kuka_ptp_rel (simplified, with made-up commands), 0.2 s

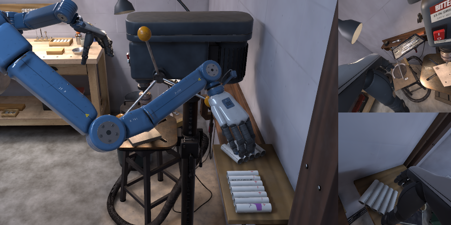R joints 24 40 2 82 -4 -103 91, 685 -769 213, 13 -7 -99, -28 -96 3, 124, tips 21 -7 176, 30 139 178, 6 139 178, -18 140 173, -39 139 150. L joints 61 35 -67 123 35 -98 73, 661 63 341, 0 0 -100, -100 0 0, 136, tips 21 16 175, 30 -149 177, 6 -149 178, -18 -150 173, -40 -147 146. Torso joints 765. Camera -268 -1356 934, 62 62 -48, 70 -71 -1

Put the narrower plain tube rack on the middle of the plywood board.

R: PTP_REL {A1 0.55, A2 -0.44, A3 -0.24, A4 -0.32, A5 -0.70, A6 -0.37, A7 1.00}
R: GRIP(124.3)
L: PTP_REL {A1 0.01, A2 -0.03, A3 0.00, A4 0.01, A5 0.00, A6 -0.05, A7 0.02}
